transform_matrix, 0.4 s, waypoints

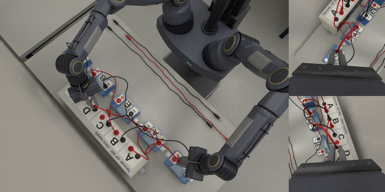R 676 -46 225, 11 42 -90, 97 -24 1, 11. L 575 355 198, 26 -35 -90, -83 -56 -3, 11. Base. Camera 690 268 1131, -20 -21 -96, -73 68 0
right matrix: 0.213 0.971 0.110 0.676 0.877 -0.239 0.417 -0.046 0.431 0.008 -0.902 0.225; gripper: 0.011
left matrix: 0.490 -0.831 0.263 0.575 -0.753 -0.556 -0.353 0.355 0.440 -0.025 -0.898 0.198; gripper: 0.011
base: 0.000 0.000 0.000

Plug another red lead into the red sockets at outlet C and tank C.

right matrix: 0.221 0.967 0.127 0.682 0.834 -0.254 0.490 -0.022 0.506 -0.003 -0.862 0.181; gripper: 0.000
left matrix: 0.490 -0.829 0.268 0.568 -0.744 -0.558 -0.367 0.348 0.454 -0.020 -0.891 0.129; gripper: 0.000
